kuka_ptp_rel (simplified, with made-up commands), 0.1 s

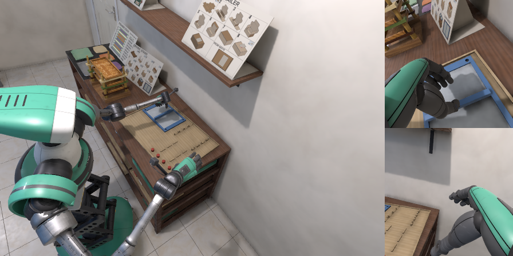R joints 63 51 -45 110 -100 47 -150, 531 -54 393, 11 64 -77, 84 36 41, 96, tips 15 -12 123, 21 106 124, 4 106 125, -13 107 122, -28 104 102. L joints 38 40 -1 58 -7 -92 109, 489 657 107, 25 17 -95, 57 -82 1, 34, tips 15 -22 124, 21 -71 126, 4 -71 125, -12 -72 121, -27 -74 109. Torso joints 299. Base. Camera 388 -583 1191, 19 67 -72, 98 -14 12

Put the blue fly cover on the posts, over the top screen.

R: PTP_REL {A1 0.08, A2 -0.06, A3 -0.06, A4 0.12, A5 -0.21, A6 0.06, A7 0.23}
L: PTP_REL {A1 -0.04, A2 0.05, A3 0.07, A4 -0.06, A5 0.07, A6 0.10, A7 -0.04}
L: GRIP(34.4)
SET_base({forward -0.4, left -0.2, turn_left -0.02})
